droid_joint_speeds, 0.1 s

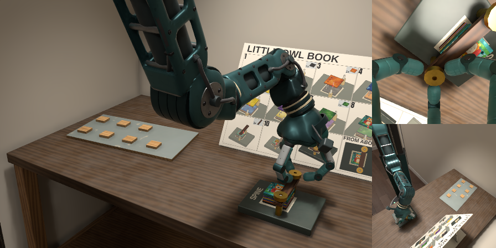R joints -17 18 76 -37 -81 -110, 506 60 903, -2 0 -100, -62 79 1, 32, tips 0 -24 137, 21 12 136, -21 12 136. Torso joints 827. Base. Camera -89 -414 1330, 51 77 -39, 84 -55 2

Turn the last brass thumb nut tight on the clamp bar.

[0.23, -0.32, 0.48, 0.98, 0.90, -2.04, 0.79, 0.000, 0.000, 0.000, 0.000, 0.000, 0.000, 0.000, 0.000, 0.000, 0.000, 0.000, 0.000, 0.00]
